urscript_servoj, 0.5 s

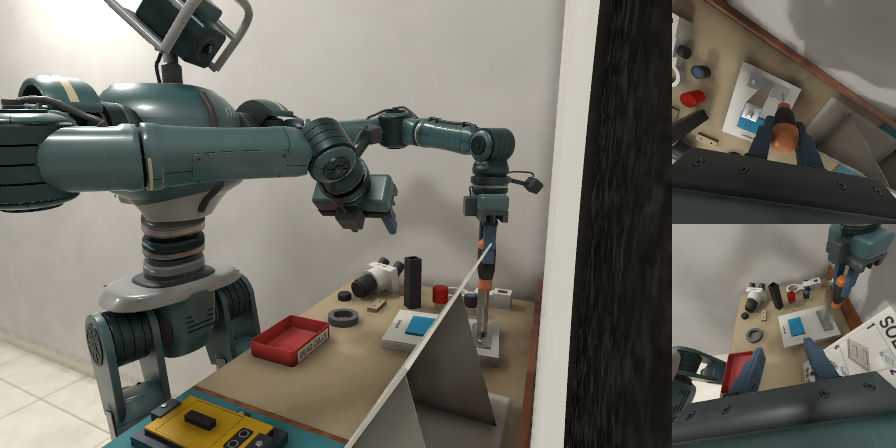R joints 83 25 -86 91 -56 51 -53, 439 89 294, -19 79 -59, 97 24 1, 54. L joints 96 45 -104 74 97 -81 56, 554 312 212, 0 0 -100, 47 -88 0, 29. Torso joints 493. Base. Camera 793 -459 418, -61 77 -18, 79 62 -2
servoj([1.4567, 0.4332, -1.5092, 1.5900, -0.9829, 0.8850, -0.9205]) # right
rq_move(129) # right
servoj([1.6668, 0.7832, -1.8172, 1.2886, 1.6872, -1.4207, 0.9790]) # left
rq_move(188) # left
set_torso([0.493])
set_base([0.000, 0.000, 0.0000])

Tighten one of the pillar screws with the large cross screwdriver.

servoj([1.4563, 0.4339, -1.5091, 1.5908, -0.9830, 0.8848, -0.9207]) # right
servoj([1.6977, 0.7746, -1.8720, 1.2779, 1.7238, -1.3969, 2.0152]) # left
rq_move(252) # left
set_base([0.000, 0.000, -0.0001])
